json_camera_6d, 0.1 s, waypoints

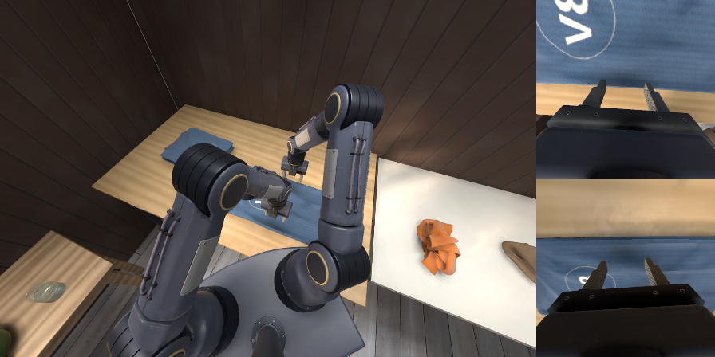R 115 -2 860, 0 57 82, 95 25 -17, 68. L 31 156 752, -1 57 82, 92 32 -22, 68. Base. Head -20 55. Camera 790, 0 -57 -82
{"right": {"position": [0.115, -0.002, 0.860], "rotation": [0.307, -0.780, 0.545, 0.952, 0.252, -0.174], "gripper": 0.068}, "left": {"position": [0.031, 0.156, 0.752], "rotation": [0.391, -0.753, 0.529, 0.920, 0.325, -0.219], "gripper": 0.068}, "base": [0.000, 0.000, 0.000], "head": [-0.347, 0.958]}

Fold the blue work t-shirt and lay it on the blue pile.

{"right": {"position": [0.115, 0.005, 0.866], "rotation": [0.366, -0.763, 0.533, 0.931, 0.301, -0.208], "gripper": 0.068}, "left": {"position": [0.039, 0.162, 0.757], "rotation": [0.383, -0.758, 0.528, 0.924, 0.315, -0.218], "gripper": 0.068}, "base": [0.000, 0.000, 0.001], "head": [-0.335, 0.957]}
